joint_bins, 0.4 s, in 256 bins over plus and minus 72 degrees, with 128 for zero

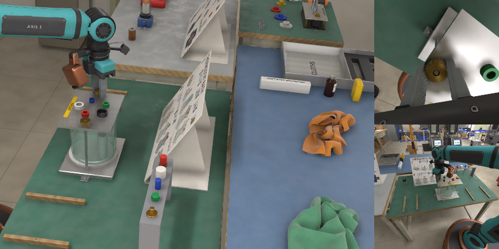R joints -14 -13 114 0 79 168, 505 115 951, 1 0 -100, 45 -89 0, 28. Camera 334 -1427 1841, 24 80 -54, 97 -24 7

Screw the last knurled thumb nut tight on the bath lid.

128 128 128 128 128 128 99
